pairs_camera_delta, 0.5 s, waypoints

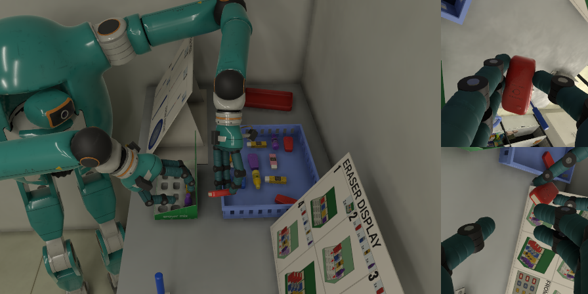R -92 97 906, 60 41 69, 71 -67 -22, 36, tips 0 -27 145, 12 26 147, -12 26 147. L 15 91 975, -2 98 18, 53 17 -83, 22, tips 0 25 144, 12 -12 156, -12 -16 157. Base. Camera 862, 2 -76 -65

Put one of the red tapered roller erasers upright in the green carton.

R: position x=+26 y=+6 z=-10 rotation rx=+15.6 ry=+9.1 rz=+13.3 grip=+1 thumb thumb_x=+0 thumb_y=+0 thumb_z=+0 index index_x=+0 index_y=+0 index_z=+0 middle middle_x=+0 middle_y=+0 middle_z=+0 | L: position x=-47 y=+12 z=-35 rotation rx=-5.6 ry=-26.0 rz=-1.1 grip=-15 thumb thumb_x=+0 thumb_y=-4 thumb_z=-1 index index_x=+0 index_y=+5 index_z=-1 middle middle_x=+0 middle_y=+2 middle_z=-1 | base forward=+0 left=+0 turn_left=+0.0
